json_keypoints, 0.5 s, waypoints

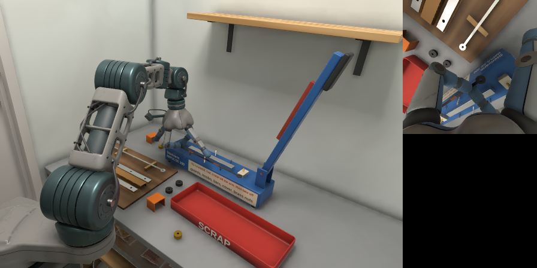R 598 -18 91, 0 -14 -99, 100 -7 1, 0, tips 0 -8 128, 126 0 136, 0 9 128, -128 0 134. Base. Camera -69 -572 587, 74 51 -44, 60 -80 6
{"arm": {"points": [598.1, -1.0, 210.1, 587.8, -16.9, 91.2, 607.7, -18.2, 91.3], "thumb": [0.0, -8.1, 127.6], "index": [125.7, 0.0, 136.2], "middle": [0.0, 9.0, 127.6], "ring": [-128.2, 0.0, 133.9]}, "base": [0.0, 0.0, 0.000]}

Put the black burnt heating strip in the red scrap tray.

{"arm": {"points": [527.4, -39.7, 196.9, 515.9, -55.5, 78.1, 536.1, -57.0, 78.1], "thumb": [0.0, -5.4, 125.3], "index": [126.0, 0.0, 135.9], "middle": [0.0, 4.9, 124.3], "ring": [-127.8, 0.0, 134.3]}}
